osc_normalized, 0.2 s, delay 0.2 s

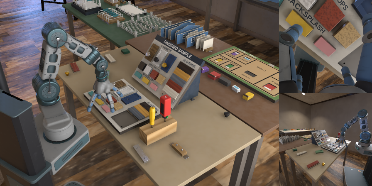R 412 1 71, 5 -2 -100, -40 -92 0, 133, tips 0 -77 162, 104 0 152, 0 75 162, -104 0 153. Base. Camera -672 -924 1137, 69 44 -58, 53 -85 -1

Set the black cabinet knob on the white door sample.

[0.000, 0.000, 0.000, 0.000, 0.000, 0.000, -1.00, 0.000, 0.000, 0.000, 0.000, 0.000, 0.000, 0.000, 0.000, 0.000, 0.000, 0.000, 0.000, 0.000, 0.000, 0.000]
